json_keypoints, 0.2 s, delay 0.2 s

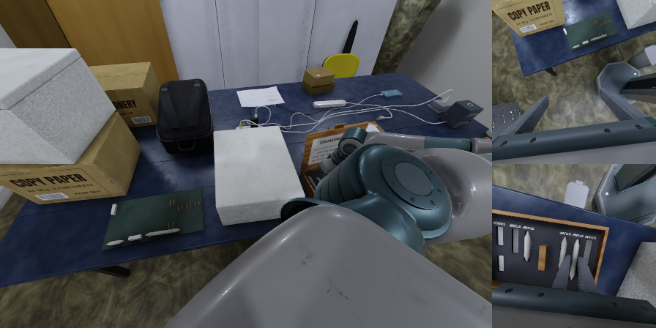R 156 -569 797, 0 0 -100, 48 88 0, 18. L 373 414 1113, 21 -22 -95, -71 -70 0, 128. Base. Head -45 52. Camera 105 -53 1449, 44 -44 -78, -70 -71 0
{"right": {"points": [155.9, -569.1, 916.6, 146.7, -585.5, 796.5, 164.9, -552.0, 796.6]}, "left": {"points": [347.3, 440.0, 1227.9, 319.8, 362.3, 1113.6, 425.2, 466.2, 1113.4]}, "base": [0.0, 0.0, 0.000], "head": [-0.779, 0.901]}

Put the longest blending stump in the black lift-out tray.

{"right": {"points": [162.1, -568.1, 953.8, 153.1, -584.5, 833.8, 171.3, -551.0, 833.9]}, "left": {"points": [347.2, 440.0, 1228.0, 319.7, 362.2, 1113.7, 425.1, 466.1, 1113.5]}, "base": [0.1, 0.0, 0.000], "head": [-0.776, 0.899]}
